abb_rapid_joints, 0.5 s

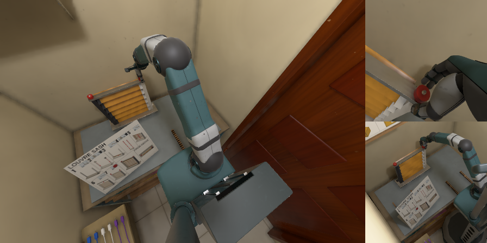R joints -4 34 88 21 8, 718 61 1144, 1 9 -100, 100 -5 1, 43, tips 14 17 124, 22 75 125, 5 75 125. Torso joints 759. Base. Camera -1 140 1695, 45 -25 -86, -49 -87 0
MoveAbsJ [-3.5,34.0,87.5,20.9,8.2], vmax, fine, tool0;
g_MoveTo 43.1;
Set_thumb [13.9,17.0,124.0];
Set_index [21.6,75.2,125.2];
Set_middle [4.6,75.1,124.9];
Set_torso [758.8];
Set_base [0.0,0.0,0.0];

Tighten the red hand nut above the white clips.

MoveAbsJ [-3.5,29.6,87.8,25.3,7.5], vmax, fine, tool0;
g_MoveTo 59.7;
Set_thumb [14.6,7.0,124.2];
Set_index [21.5,86.2,125.1];
Set_middle [4.4,86.8,124.9];
